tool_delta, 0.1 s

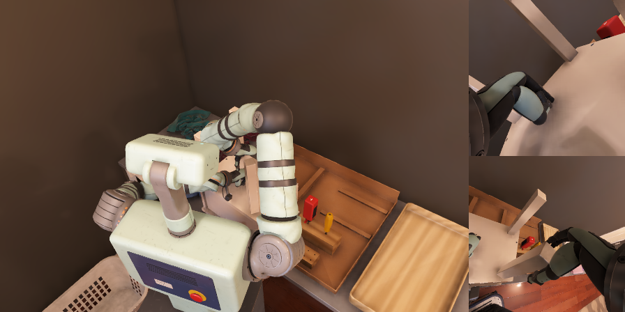R -32 884 873, 0 100 0, 97 0 24, 67, tips 12 0 105, 18 79 106, 3 79 105. L -52 1130 1022, 33 91 26, -71 42 -57, 0, tips 17 -37 68, 14 -43 105, 5 -36 63. Base. Camera 1373, -6 69 72, 100 9 0

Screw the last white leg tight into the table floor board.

R501501501500500500495t500504500i500496500m500495500 L499503508498500500500t500500500i499499500m500500501
